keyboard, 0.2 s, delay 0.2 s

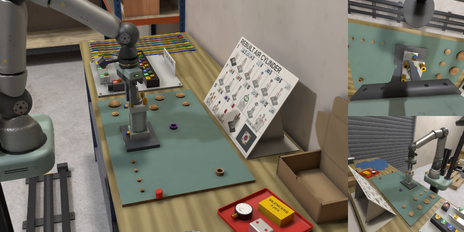R -151 621 1229, -1 100 0, -49 0 87, 20. Base. Camera 1667, 0 49 87, 100 1 0

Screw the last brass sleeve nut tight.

> x10
